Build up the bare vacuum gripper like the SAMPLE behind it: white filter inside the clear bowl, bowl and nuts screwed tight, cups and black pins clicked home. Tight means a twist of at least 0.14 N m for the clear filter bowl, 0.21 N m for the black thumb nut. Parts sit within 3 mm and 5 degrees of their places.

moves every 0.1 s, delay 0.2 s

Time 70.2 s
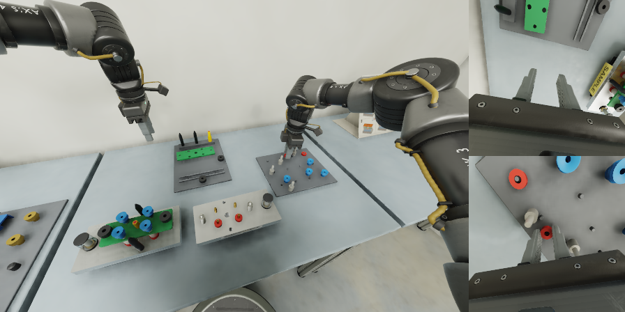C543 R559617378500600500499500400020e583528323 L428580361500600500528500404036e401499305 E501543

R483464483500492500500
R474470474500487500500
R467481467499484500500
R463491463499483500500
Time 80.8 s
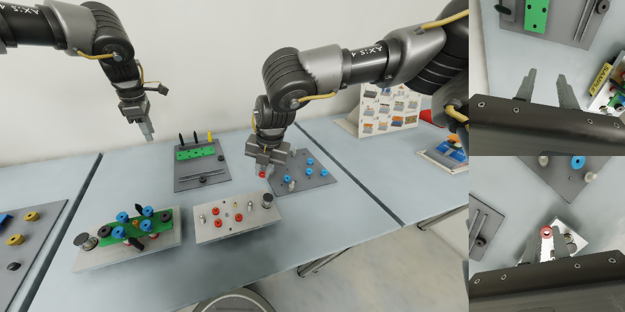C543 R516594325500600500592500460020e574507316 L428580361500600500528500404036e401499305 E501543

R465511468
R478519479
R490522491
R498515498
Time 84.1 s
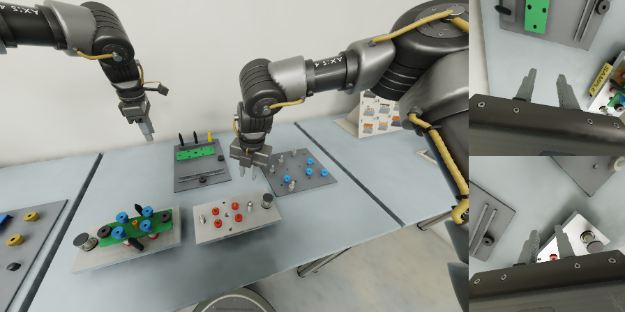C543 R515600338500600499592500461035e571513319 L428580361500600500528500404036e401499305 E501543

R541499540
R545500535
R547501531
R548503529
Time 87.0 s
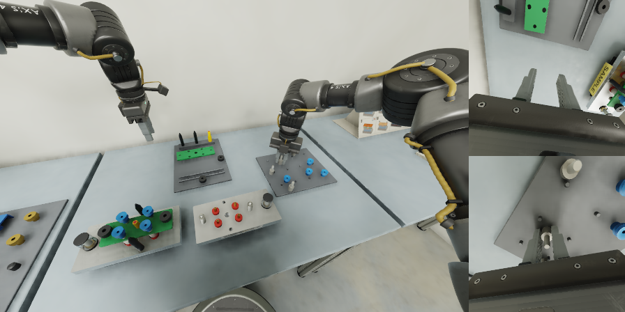C543 R549619369500600500592500460017e585526323 L428580361500600500528500404036e401499305 E501543

R500490500
R499481499
R497474496
R490471488
R480474476
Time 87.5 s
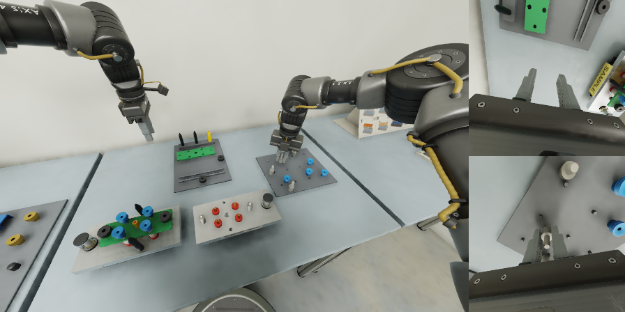C543 R549612368500600500592500460017e585522321 L428580361500600500528500404036e401499305 E501543

R471480466
R466487461
R465492460500500500500
R465494459e488490498
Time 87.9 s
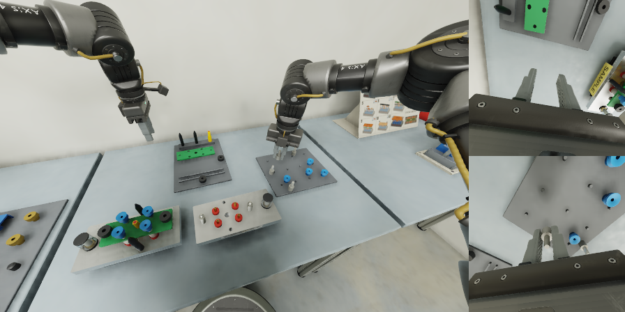C543 R538604356500600500592500460017e585515319 L428580361500600500528500404036e401499305 E501543

R465494459
R465494458
R464493459
R464493459
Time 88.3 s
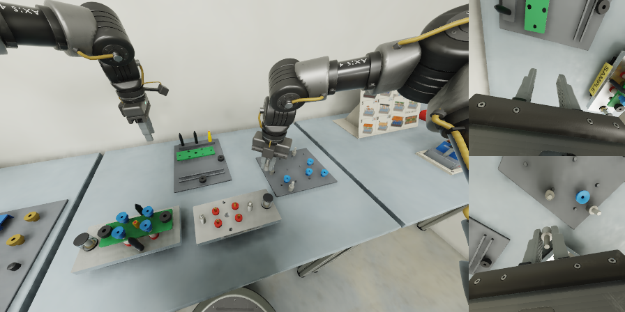C543 R524601338500600501592500460017e579512318 L428580361500600500528500404036e401499305 E501543

R464494459
R465494458
R465493458e466491495
R465493459e464490493
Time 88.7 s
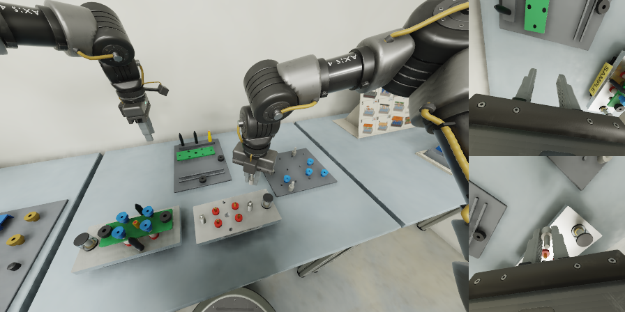C543 R510599323500600501592500460017e567509318 L428580361500600500528500404036e401499305 E501543

R465495460
R466498460
R473505468
R483514481
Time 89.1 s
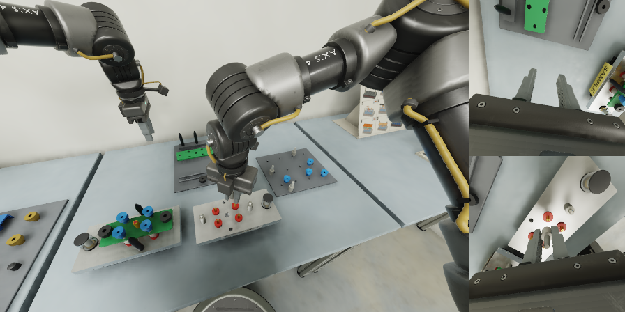C543 R496597306500600501592500460017e551506315 L428580361500600500528500404036e401499305 E501543

R493515492
hold
hold
R500500500
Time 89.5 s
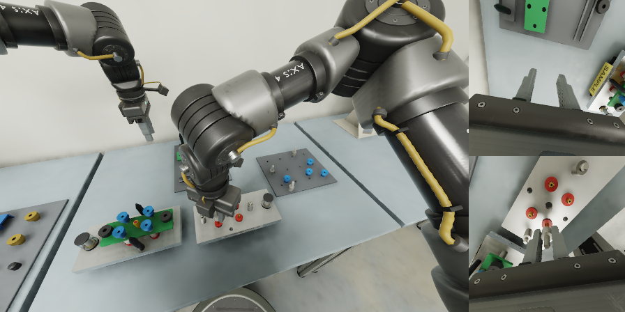C543 R489601298500600500592500460017e545509315 L428580361500600500528500404036e401499305 E501543

hold
R500502500
R500505500
R500507500
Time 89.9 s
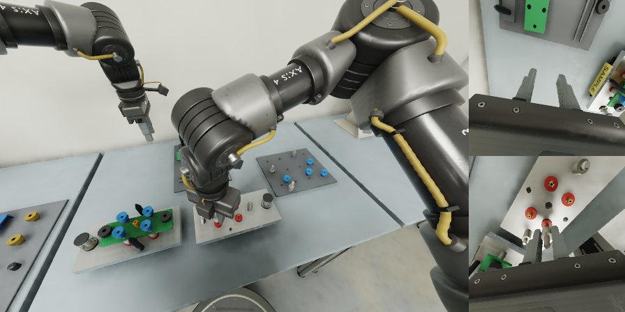C543 R489602298500600500592500460017e545510315 L428580361500600500528500404036e401499305 E501543

R500507500
R500508500
R500511499
R500510499
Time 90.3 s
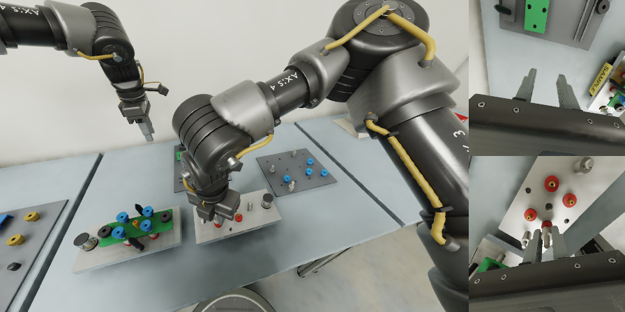C543 R489605298500600500592500460017e544512316 L428580361500600500528500404036e401499305 E501543

hold
hold
R500502500500500500510
R500502500500500500507
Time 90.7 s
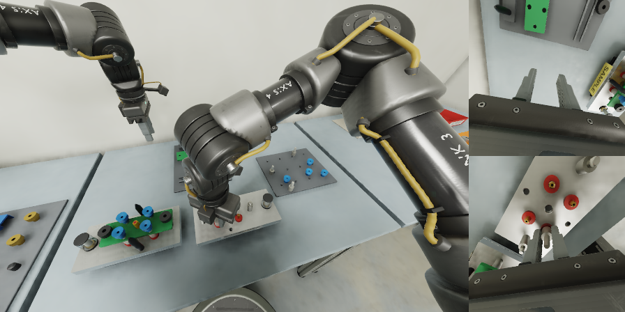C543 R489607298500600500592500460017e543514317 L428580361500600500528500404036e401499305 E501543

hold
R500501500
R500497500
R500485500
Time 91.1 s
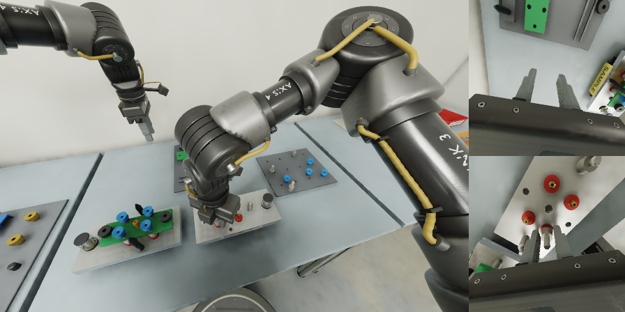C543 R489608298500600500592500460024e543514317 L428580361500600500528500404036e401499305 E501543

R501471500
R505461502e516471488
R512458506500498500500
R526468515500493500500
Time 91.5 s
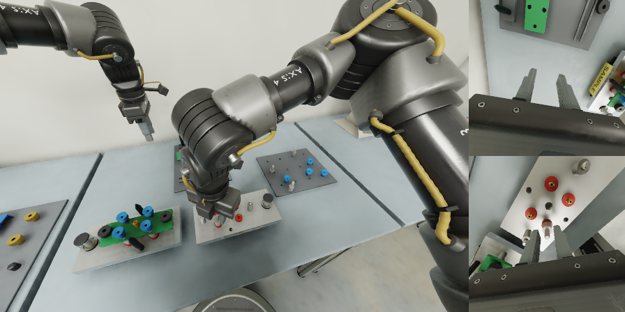C543 R490597299500600500592500460024e547507314 L428580361500600500528500404036e401499305 E501543

R539483522499489500500
R546498527499487500500
R548508528500486500510
R547512527500486499500
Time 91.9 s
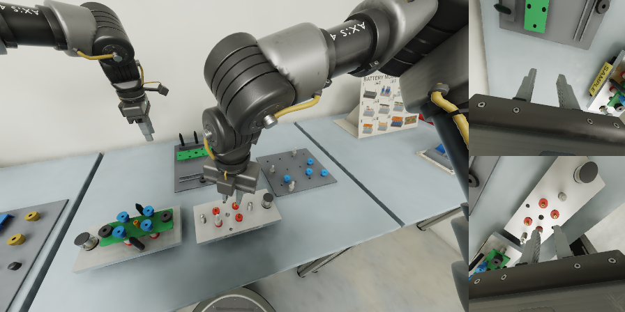C543 R507589309499600500597501476024e564501313 L428580361500600500528500404036e401499305 E501543

R547512527500486499500e543507500
R547511527500486500500
R548511527501486500500
R548511527501486500500
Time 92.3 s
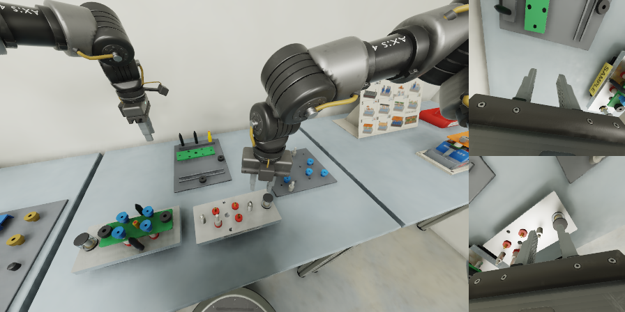C543 R524594319500600500600500494034e584505314 L428580361500600500528500404036e401499305 E501543

R547512527500486499500
R544514527500486499500
R540516524501487500500
R528519516501491500500e518511497
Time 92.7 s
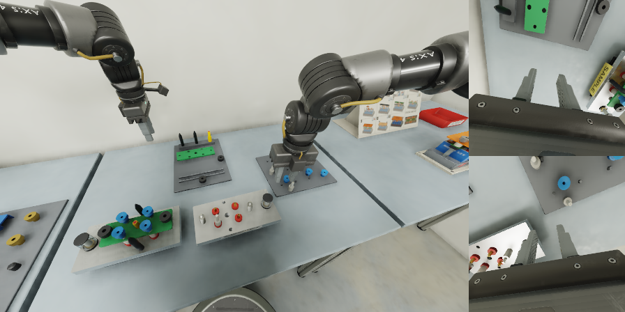C543 R544599331500600500599500515034e600511312 L428580361500600500528500404036e401499305 E501543

R515521508500494499500e507511502
R504514503500497499500
R500505501
hold
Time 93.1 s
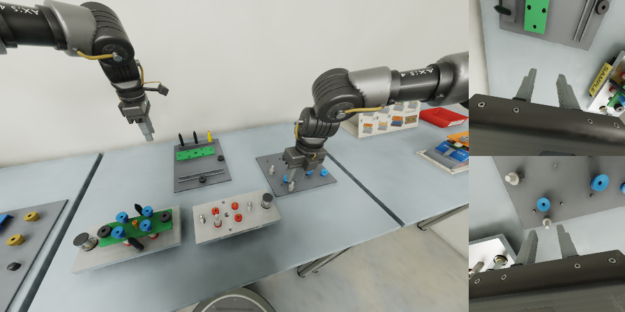C543 R552607335500600500597500525034e605516312 L428580361500600500528500404036e401499305 E501543

hold
hold
hold
R499508500
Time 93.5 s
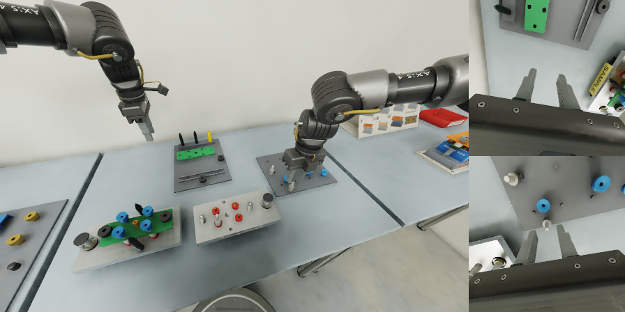C543 R552607335500600500597500524034e605516312 L428580361500600500528500404036e401499305 E501543

R500517499
R500524499
R501525500
R500521500
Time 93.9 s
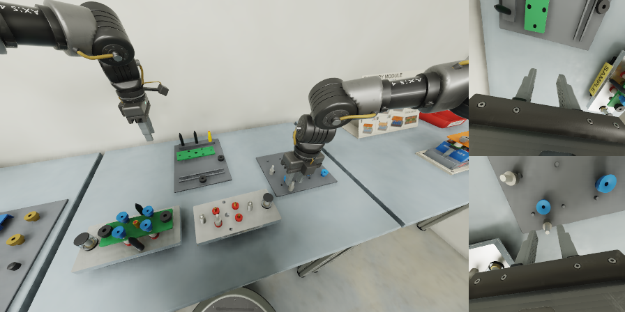C543 R552613335500600500597500524034e605520314 L428580361500600500528500404036e401499305 E501543

R500515500
R500508500
hold
hold
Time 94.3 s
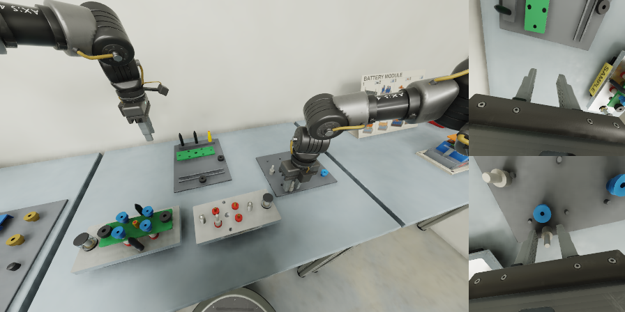C543 R552620335500600500597500524034e604525316 L428580361500600500528500404036e401499305 E501543

hold
hold
R500500500500500500466
hold
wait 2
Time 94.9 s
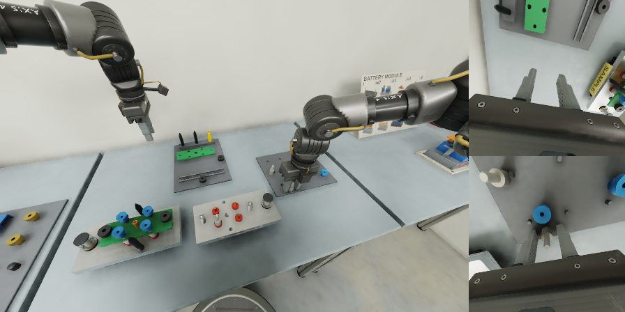C543 R552620335500600500597500524020e604525316 L428580361500600500528500404036e401499305 E501543

R500498500
R500493500
R499485499
R497476498
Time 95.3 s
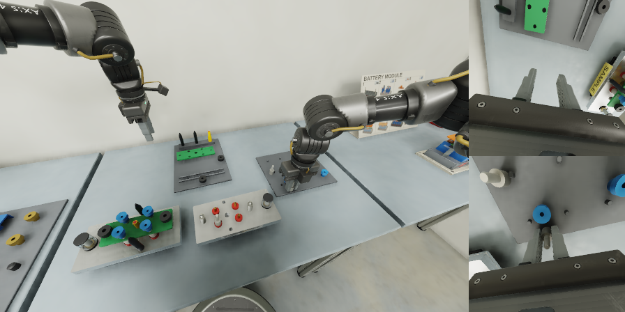C543 R552618335500600500597500524017e604525315 L428580361500600500528500404036e401499305 E501543

R494469497e497477492
R483465493e488473494
R469465488e478473497
R458475483e468480503
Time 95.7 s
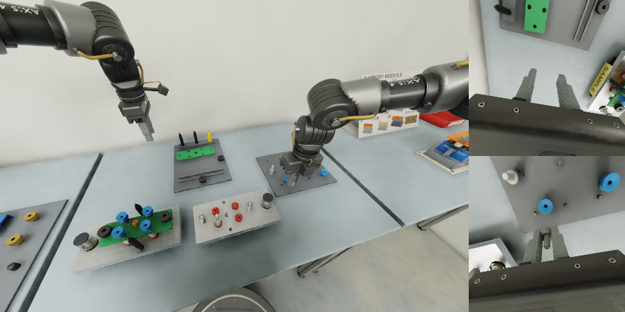C543 R548606334500600500597500524017e602516313 L428580361500600500528500404036e401499305 E501543

R451486479e461487507
R448493478e457491509
R448495479
R448495478
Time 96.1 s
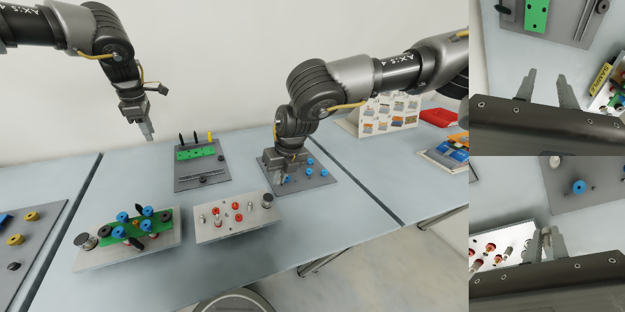C543 R526599324501600500597499524017e586509315 L428580361500600500528500404036e401499305 E501543

R448495478
R448495478
R449495479
R450497479e451496493
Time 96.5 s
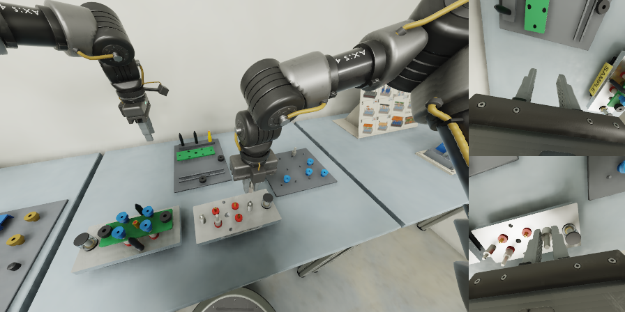C543 R507597316501600500597499524017e565507317 L428580361500600500528500404036e401499305 E501543

R453500480
R466509485
R482517492
R494514498
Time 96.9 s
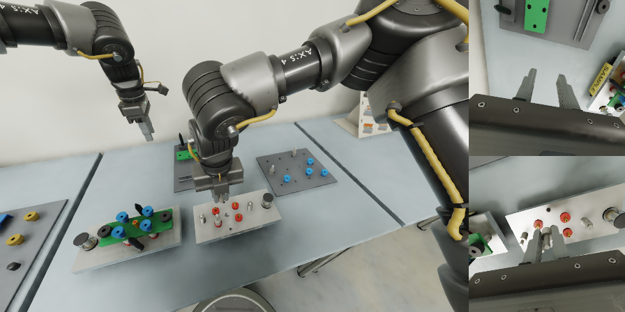C543 R488597308501600500597499525017e547507314 L428580361500600500528500404036e402499305 E501543

R500505500
hold
hold
hold
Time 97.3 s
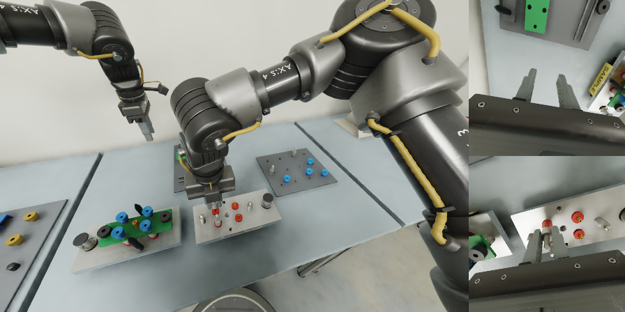C543 R487601307500600500597500524017e544510315 L428580361500600500528500404036e401499305 E501543

hold
R500504501
R500507501
R500508500
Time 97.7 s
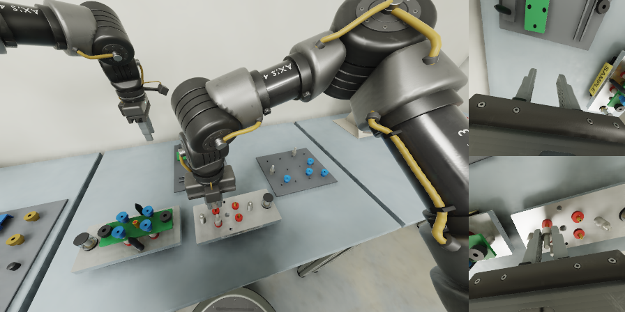C543 R487602308500600500597500524017e544510315 L428580361500600500528500404036e401499305 E501543

R500507500
R501509500
R501510500
R500508500
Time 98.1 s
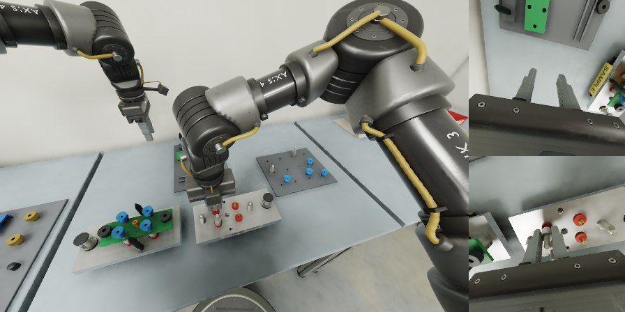C543 R487606308500600500597500524017e543513316 L428580361500600500528500404036e401499305 E501543

hold
hold
R500500499500500500510
R500500499500500500507
R500500500
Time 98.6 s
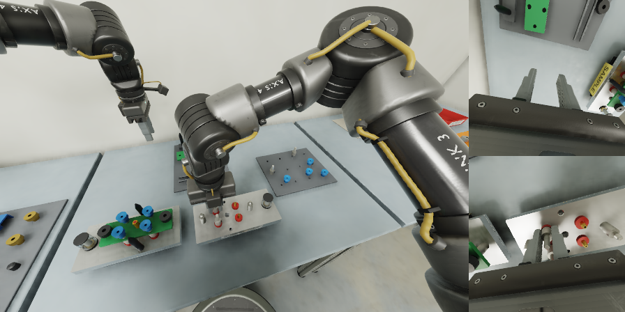C543 R487607308500600500597500524017e543514317 L428580361500600500528500404036e401499305 E501543

hold
R500498500
R500485500
R501471500
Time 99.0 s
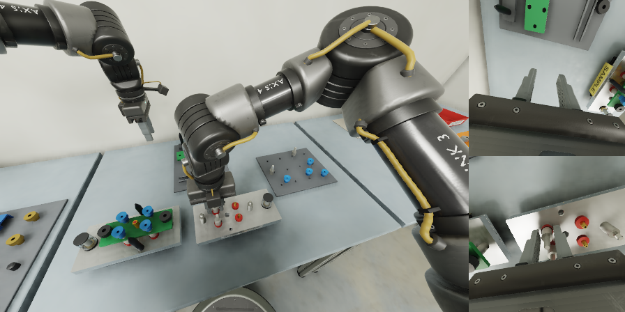C543 R487607308500600500597500524024e543514317 L428580361500600500528500404036e401499305 E501543

R504462503
R509460508500502500500
R521468519500508500500
R532482528500513500500e534489499
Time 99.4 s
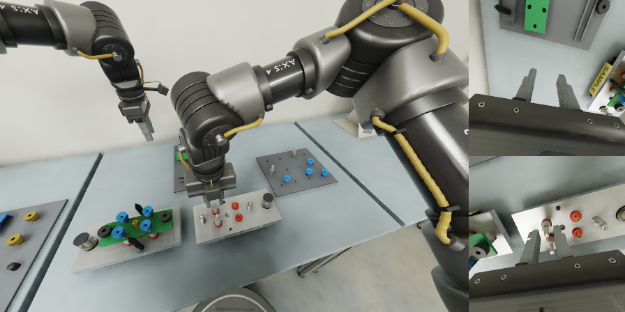C543 R488595309500600500597500524024e548505313 L428580361500600500528500404036e401499305 E501543

R538498534500516500500e536499505
R539507536500517500510e534503505
R539511535500517500500e532506505
R539511535500517500500e531509505
